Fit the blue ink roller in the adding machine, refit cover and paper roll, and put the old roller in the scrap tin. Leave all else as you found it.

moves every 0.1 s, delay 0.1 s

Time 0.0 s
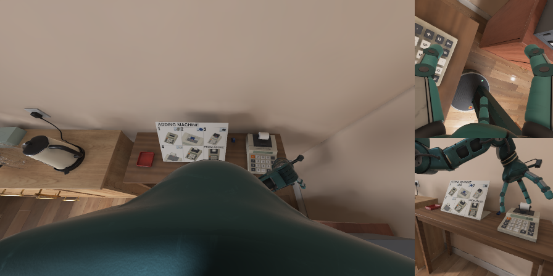C561 R597681288543588482488486402148t500416653i573542653m427542653e513646253 E504562

hold
E499490
E498468
E496444
E496433
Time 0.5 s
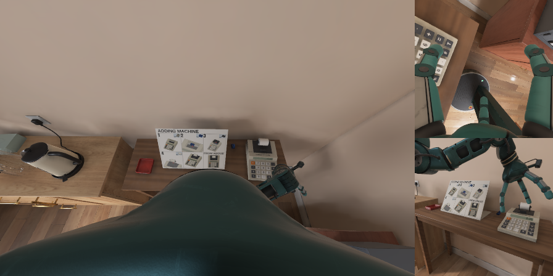C557 R597682287543588482488486402148t500416653i573542653m427542653e513647252 E503558

E496445
hold
hold
hold
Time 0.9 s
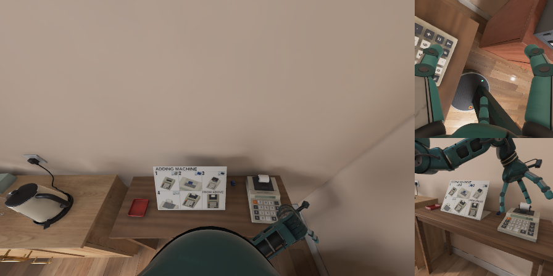C544 R596686286543588482490485402148t500416653i573542653m427542653e513651249 E503545

hold
hold
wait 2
B504500494
B516500479
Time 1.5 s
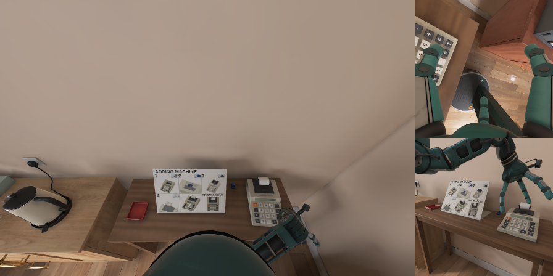C544 R596686286543588482490486402148t500416653i573542653m427542653e513651249 E503545

B529499461
R501501504 B539498448
B542498444
R501501502 B538498450
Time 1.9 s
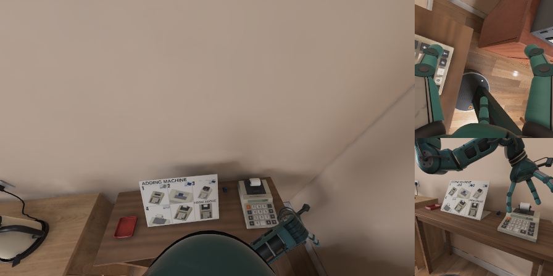C544 R596686286543588483490486402148t500416653i573542653m427542653e513651248 E503545

B527499464
R500499495 B512500484
R499498495
hold
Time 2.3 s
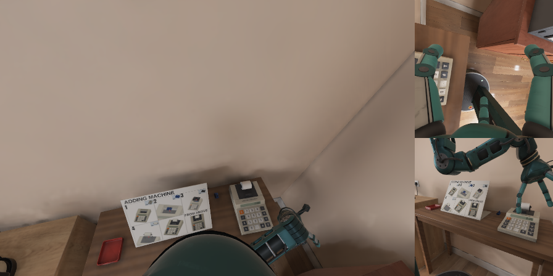C544 R596686285543588482490485402148t500416653i573542653m427542653e512651249 E503545

R499499499
hold
hold
hold
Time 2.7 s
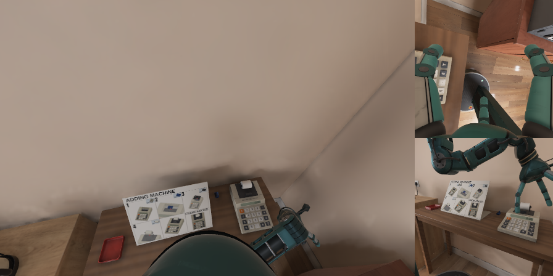C544 R596686286543588482490485402148t500416653i573542653m427542653e513651249 E503545

hold
hold
hold
hold
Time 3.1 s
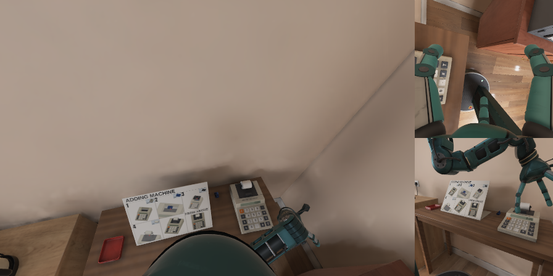C544 R596686286543588482490486402148t500416653i573542653m427542653e513651250 E503545

R500504501e500504500
R500512500e500511500
R500519500e500518500
R500525500e499521500
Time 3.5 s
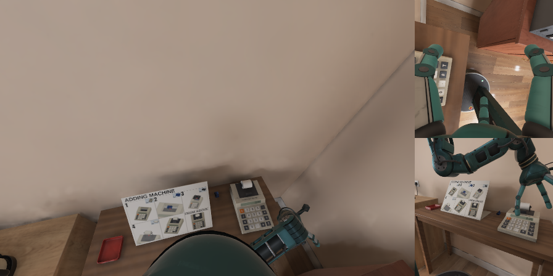C544 R596687286543588482490485402148t500416653i573542653m427542653e513651249 E503545

R500525500e499521499
R500523500e499520499
R500520500e500520500
R500519500e500520500
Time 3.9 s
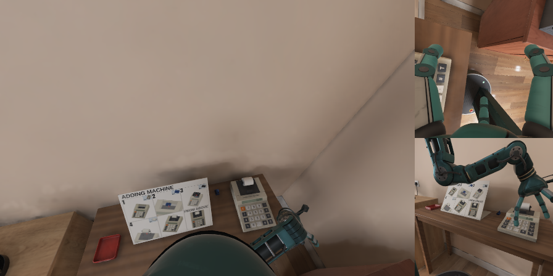C544 R596688286543588482490485402148t500416653i573542653m427542653e513650249 E503545

R500518500e500520500
R500513500e501520501
Re501513501
R500501500
